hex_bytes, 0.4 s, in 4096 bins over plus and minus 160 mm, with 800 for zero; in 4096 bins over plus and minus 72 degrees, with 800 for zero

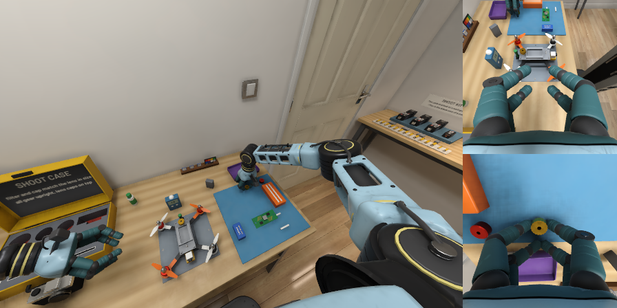R 72 639 482, -3 100 6, -92 0 -40, 20, tips 19 -19 130, 19 17 131, -19 8 128, -19 -5 127. L -318 469 142, 72 62 32, 41 0 -91, 26, tips 19 21 131, 19 -21 131, -19 -21 131, -19 21 131. Base. Camera 1461, 0 67 75, 100 0 0

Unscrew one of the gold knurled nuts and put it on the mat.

8058896A98007E7817B198007A380E80085E7FE8008B28298007378287FF7FC802800800800C59800800800800800800800800800800800800800800800
